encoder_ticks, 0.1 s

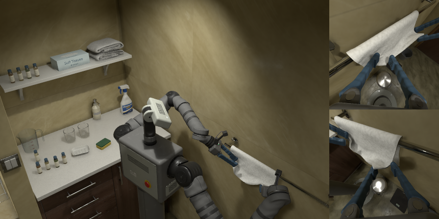R joints -19 49 77 117 -127 137 -81, 302 -535 1122, 65 43 -62, 55 -84 0, 42. L joints 113 -7 -92 111 -138 66 59, 353 -311 1140, 39 -67 -63, -86 -50 0, 30. Camera -809 -923 2213, 62 61 -50, 69 -72 -2
1832,2600,2929,3382,600,3607,1129,42,3339,1965,1005,3308,479,2794,2720,30

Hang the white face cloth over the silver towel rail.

1806,2606,2971,3375,610,3628,1112,51,3351,1974,1016,3333,483,2808,2728,52
